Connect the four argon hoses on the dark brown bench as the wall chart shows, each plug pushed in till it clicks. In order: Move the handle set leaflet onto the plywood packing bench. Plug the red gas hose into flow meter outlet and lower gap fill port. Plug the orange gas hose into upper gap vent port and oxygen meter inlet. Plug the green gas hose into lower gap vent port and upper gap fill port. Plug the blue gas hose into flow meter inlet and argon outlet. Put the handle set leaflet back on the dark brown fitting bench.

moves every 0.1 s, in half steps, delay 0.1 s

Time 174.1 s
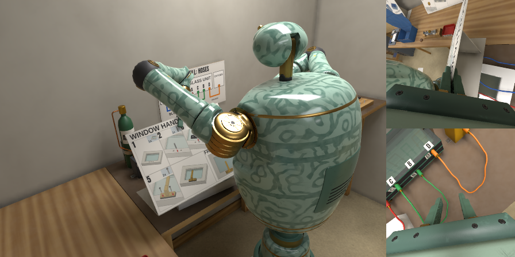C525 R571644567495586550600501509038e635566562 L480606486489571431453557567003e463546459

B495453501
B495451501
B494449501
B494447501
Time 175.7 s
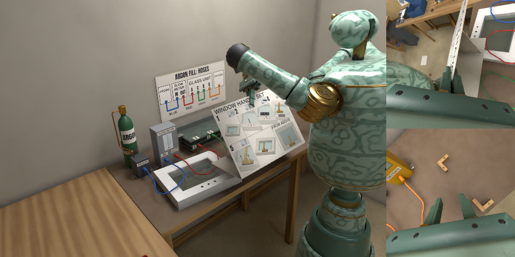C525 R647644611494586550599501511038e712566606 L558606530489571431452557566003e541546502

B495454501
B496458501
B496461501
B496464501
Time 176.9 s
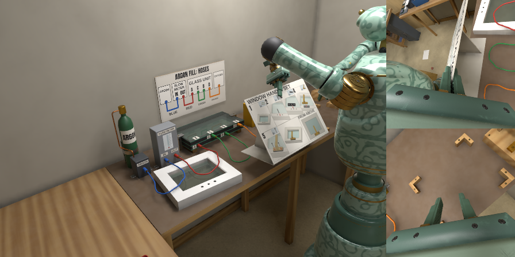C525 R682644631494586550599501511038e746566627 L593606549490571430451557566003e576546522

hold
hold
hold
hold
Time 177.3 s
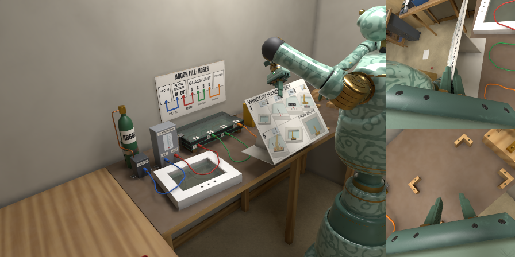C525 R682644631494586550599501511038e747566627 L593606549490571431451557566003e576546522

hold
hold
L502522502
L505546503
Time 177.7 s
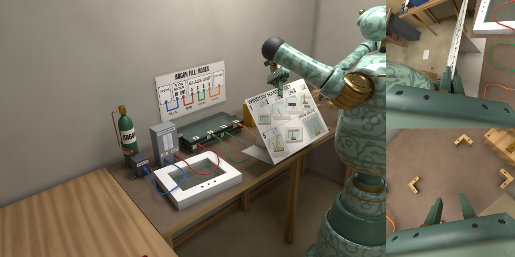C525 R682644631494586550599501511038e747566627 L593606549490571430451557566003e576546522

L507560503
L506560501498502498500
L506558501
L506554501
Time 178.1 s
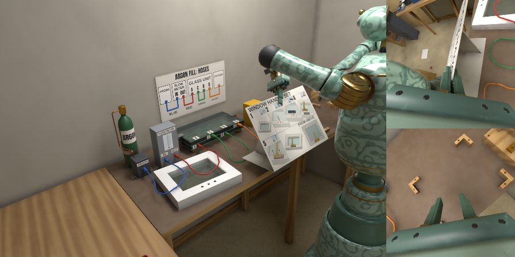C525 R682644631494586550599501511038e747566627 L594617550489571431452557566003e574555525

L504534501
hold
L502498500498500498500
hold
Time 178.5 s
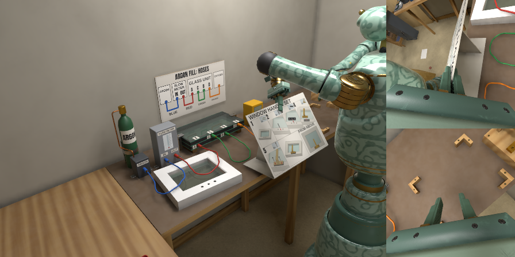C525 R682644631494586550599501511038e747566627 L594625550489571430452558566003e573561527

hold
hold
L500502498
L500504498500500500500
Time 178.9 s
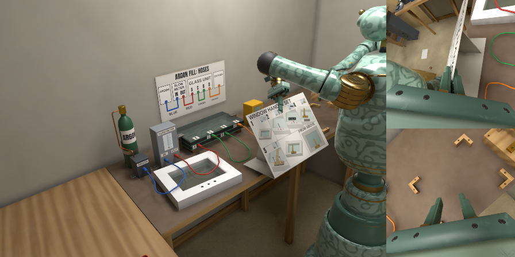C525 R682644631494586550599501511038e747566627 L595625550490571430452558566003e573561527

L502508500
L502508500
L502508500
L502508500
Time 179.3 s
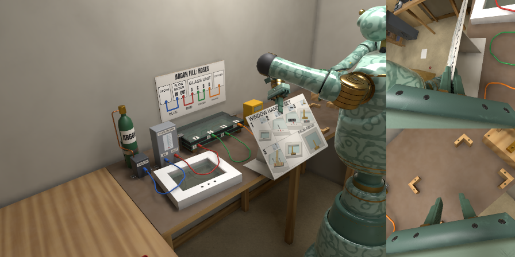C525 R682644631494586550599501511038e747566627 L594627550489571430452558566003e573562527

L500498500
L500498500
hold
hold
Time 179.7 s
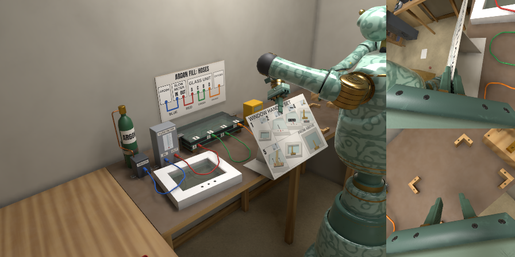C525 R682644631494586550599501511038e747566627 L594627551489571430452558566003e573562527

hold
hold
hold
B503500500
B508500500
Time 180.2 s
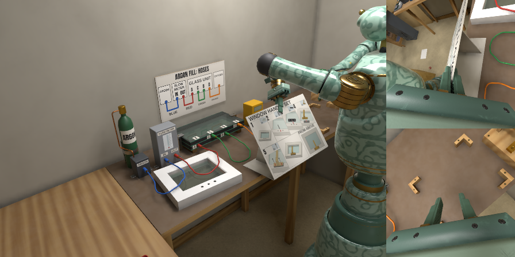C525 R682644631494586550599501511038e747566627 L595627551489571430452558566003e573562527

B514499500
B519499500
B522499499
L500498500 B524499499
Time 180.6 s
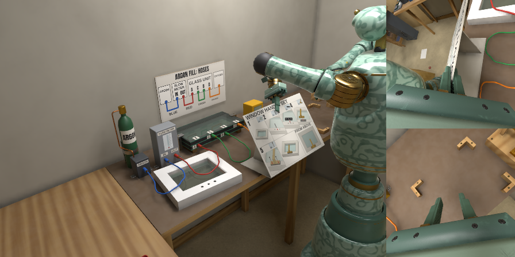C525 R679644636494586550599501511038e744566631 L591627556489571430452558566003e570562532

B525499499
B524499500
L500500500 B522499500
B519499500
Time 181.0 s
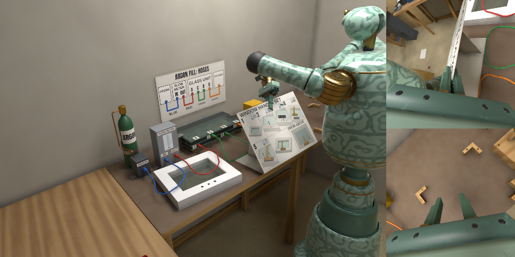C525 R673644645494586550599501511038e738566639 L585627564490570430452559565003e564562540

B514499499
B508500499
L500500500
hold
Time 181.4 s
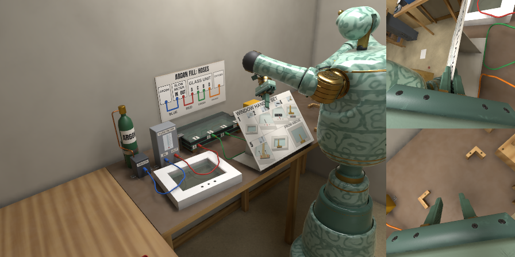C525 R670644649494586550599501511038e735566644 L583627569490570429453559565003e561562546

hold
hold
hold
L490498512
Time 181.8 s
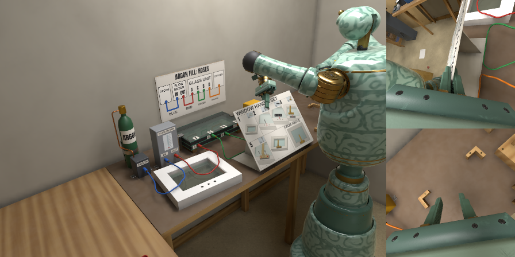C525 R671644649494586550599501511038e735566644 L583627568489570430452558566003e561562545

L480498524
L475498531500500500500
L475500531
L475500529
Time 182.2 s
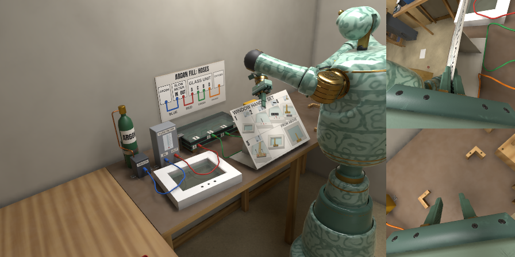C525 R671644649494586550599501511038e735566644 L579627573490570429452559565003e563561548

L473500529
L473500531504502501500
L475500529
L485500519
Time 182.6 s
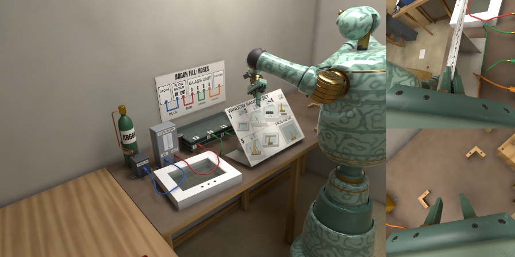C525 R671644649494586550599501511038e735566644 L574627579490570429453559565003e567561552

hold
hold
hold
L489498516
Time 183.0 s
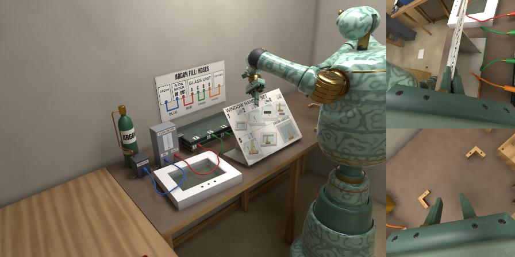C525 R671644649494586550599501511038e735566644 L572627581489570430452558566003e568561553

L477498531502500502500
L476500535
L481500530507500503500
L490504514511500506500
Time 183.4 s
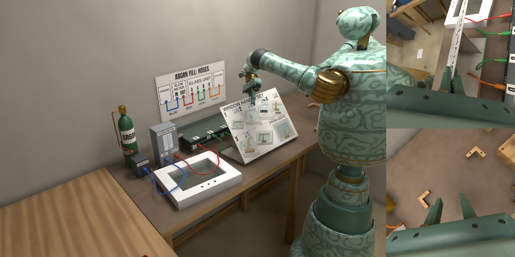C525 R671644649494586550599501511038e735566644 L568627587489571430452558566003e572562557

L500506498514502510500
L503502493509502506500
L503498495
hold
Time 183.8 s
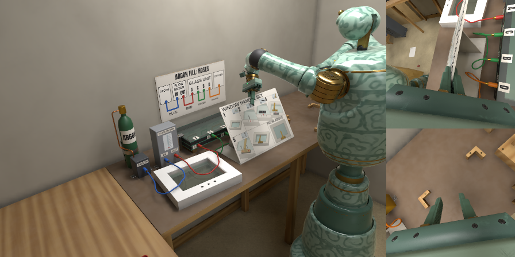C525 R671644649494586550599501511038e735566644 L568628587485575436450550570003e570562555

hold
hold
hold
L502500498500498500540
L500500500500498500540
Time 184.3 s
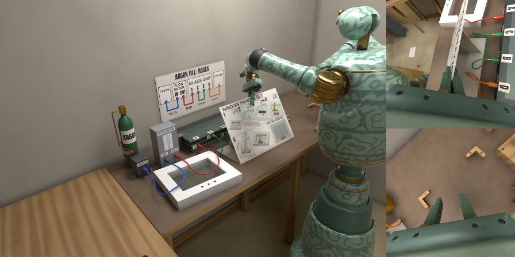C525 R671644649494586550599501511038e735566644 L568628587485575436450550570003e570562555

L500500500500500500540
hold
hold
hold
R502496498500500500540 L497484505
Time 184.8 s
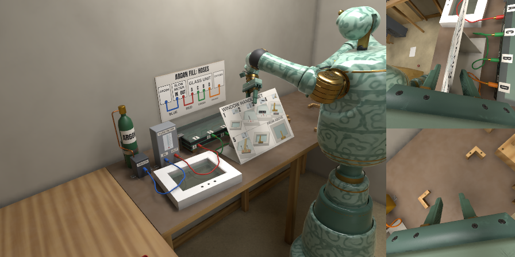C525 R671644649494586550599501511038e735566644 L568628587485575435449550570045e570562555

R503492495500500500540 L487458517
R507490493500500500525 L482438526502500500500
R507490493 L482434526
R507490493 L490444512508504501535
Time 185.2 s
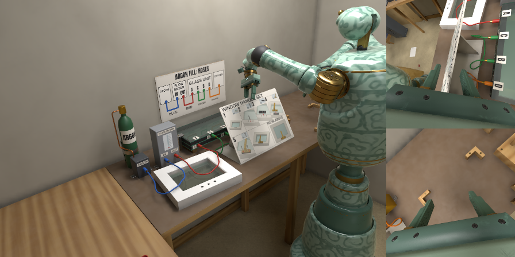C525 R671643648494586550599501511080e736565644 L566621590486575436449550570045e573558556

R505488493 L504460489516508501500
R506488491 L518472466524510500500e440468427
R506488489 L528478452529512501500e429478411
R506488491 L533482447533514500500e430488405
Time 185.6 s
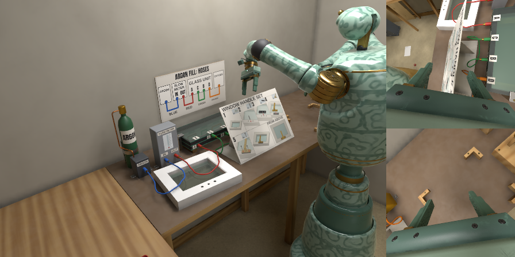C525 R672641647494586550599501511080e737564644 L565613590483580443452544576080e569550549

R505488493 L535482447535514500500e439496407
R507490493 L537482447533514500500
R507490493500500498500 L537482445533514500500
R507488493 L537482445532514498500
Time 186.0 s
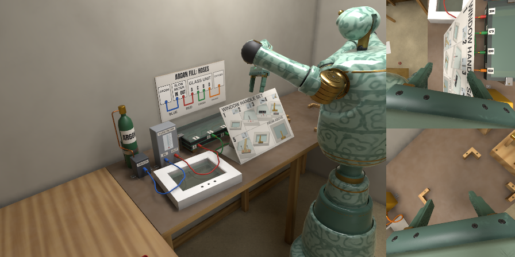C525 R674639645494586550599501511080e739563643 L573609578477592468462522590080e557549530

R505488493 L535482445532514498500
R505492495 L529486458524512500500
R504496497 L516494479512506500500
L505500495
